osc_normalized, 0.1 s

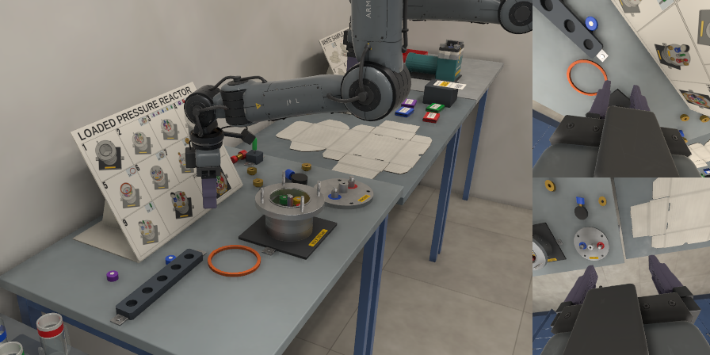R 200 -270 1100, 0 0 -100, 0 -100 0, 94. L 351 223 929, 0 0 -100, 57 -82 0, 38. Base. Camera -273 1154 1510, 42 -80 -43, -88 -47 1

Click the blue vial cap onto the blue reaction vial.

[0.000, 0.000, 0.000, 0.000, 0.000, 0.000, -1.00, 0.043, 0.150, -0.067, 0.001, -0.003, -0.217, 0.20, 0.000, 0.000, 0.000]
